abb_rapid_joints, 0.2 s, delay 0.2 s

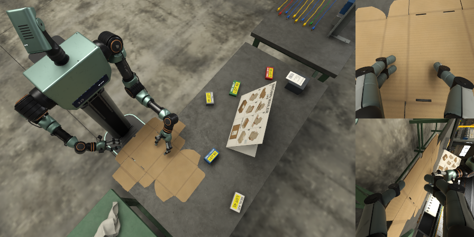R joints -46 10 111 82 -44 -110, 263 -114 841, 52 71 -47, 10 50 86, 39, tips 0 -29 146, 12 27 146, -12 27 146. L joints 11 -5 78 34 -84 -6, 498 53 834, 8 -62 -78, -99 4 -14, 79, tips 0 49 146, 12 -47 147, -12 -47 147. Torso joints 805. Base. Camera 860 -93 2093, -30 28 -91, 76 64 -6
T_ROB_R: MoveAbsJ [-45.5,10.1,110.9,82.2,-44.2,-109.9], vmax, fine, tool0;
T_ROB_R: g_MoveTo 39.3;
T_ROB_R: Set_thumb [0.0,-29.1,145.6];
T_ROB_R: Set_index [11.5,27.3,146.3];
T_ROB_R: Set_middle [-11.5,27.3,146.3];
T_ROB_L: MoveAbsJ [11.5,-5.3,78.4,33.5,-84.5,-5.9], vmax, fine, tool0;
T_ROB_L: g_MoveTo 78.8;
T_ROB_L: Set_thumb [0.0,48.9,146.0];
T_ROB_L: Set_index [11.5,-47.0,146.7];
T_ROB_L: Set_middle [-11.5,-47.0,146.7];
Set_torso [804.8];
Set_base [0.0,0.0,0.0];

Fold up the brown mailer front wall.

T_ROB_R: MoveAbsJ [-36.2,3.5,95.8,90.7,-52.0,-113.7], vmax, fine, tool0;
T_ROB_R: g_MoveTo 39.4;
T_ROB_R: Set_thumb [0.0,-29.4,145.2];
T_ROB_R: Set_index [11.5,27.3,146.8];
T_ROB_R: Set_middle [-11.5,27.3,146.8];
T_ROB_L: MoveAbsJ [12.6,-4.9,72.0,35.4,-80.6,-4.7], vmax, fine, tool0;
T_ROB_L: g_MoveTo 79.1;
T_ROB_L: Set_thumb [0.0,49.4,145.8];
T_ROB_L: Set_index [11.5,-47.3,146.7];
T_ROB_L: Set_middle [-11.5,-47.3,146.7];
